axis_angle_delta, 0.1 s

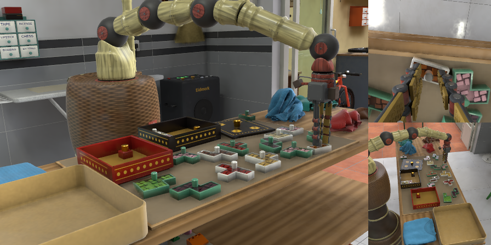R 871 -69 55, -1 0 -100, -27 -96 0, 27. Base. Camera 1042 -1245 398, -47 85 -24, 88 47 -4

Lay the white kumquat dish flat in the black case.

position: 0.0 0.0 -0.1; rotation: -0.09 1.00 0.01 0.1; gripper: 0.0
